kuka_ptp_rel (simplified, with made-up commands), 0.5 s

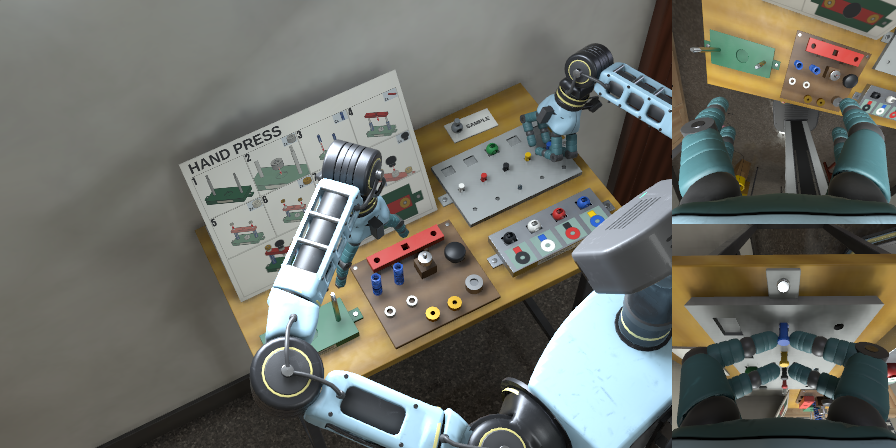R joints 32 53 -29 78 -101 84 20, 514 -356 7, 9 36 -93, -97 24 0, 8, tips 19 -12 109, 19 12 109, -19 12 108, -19 -12 108. L joints 106 36 -90 98 -76 97 -28, 466 120 244, 0 0 -100, 0 -100 0, 112, tips 19 66 131, 19 -66 131, -19 -66 131, -19 66 131. Torso joints 677. Base. Camera -139 514 1458, 47 -27 -84, -64 -77 -11

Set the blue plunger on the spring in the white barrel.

R: PTP_REL {A1 -0.61, A2 2.24, A3 1.03, A4 5.56, A5 1.31, A6 1.60, A7 3.95}
R: GRIP(4.5)
R: SET_thumb({thumb_x 0.0, thumb_y 1.0, thumb_z -0.7})
L: PTP_REL {A1 0.01, A2 0.03, A3 0.01, A4 0.05, A5 0.01, A6 0.00, A7 0.02}
